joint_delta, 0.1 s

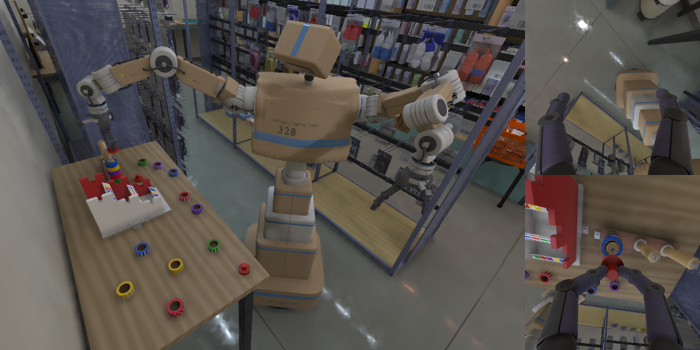R joints -21 129 -56 59 -11 66 -130, 191 -766 199, 0 0 -100, -63 -77 0, 11, tips 0 -14 145, 0 14 146. L joints 130 21 -125 76 -81 39 -133, 453 280 235, 0 0 -100, 0 -100 0, 126, tips 0 75 146, 0 -74 147. Torso joints 497. Base. Camera 1060 -108 772, -80 -4 -60, -8 100 5

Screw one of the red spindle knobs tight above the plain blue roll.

R469481523465507510508489t500519491i500471485 L500499500499500500500500 B500500500
